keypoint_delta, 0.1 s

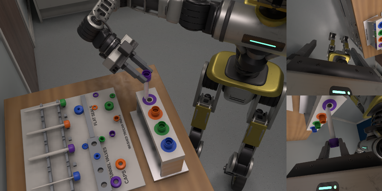R 4 659 597, 76 53 -38, 45 0 89, 29. L 414 528 418, 0 100 0, -93 0 37, 110. Base. Camera 910, 0 79 62, 100 0 0

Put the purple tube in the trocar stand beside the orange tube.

R508503504513500525487501473 L500500500 B500500500
